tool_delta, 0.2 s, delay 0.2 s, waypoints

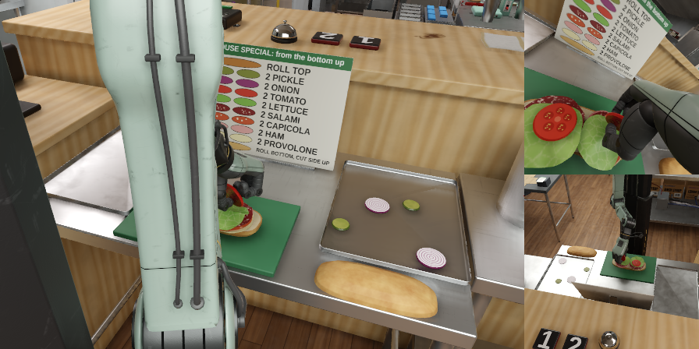R -40 549 728, 1 100 1, 61 -2 79, 0, tips 22 40 129, 25 64 132, 8 53 85, -13 48 75. Base. Camera 609, 2 54 84, 100 -4 0

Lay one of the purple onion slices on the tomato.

R502487495524500500536t497478508i495531507m500499505r500500504 B500500501
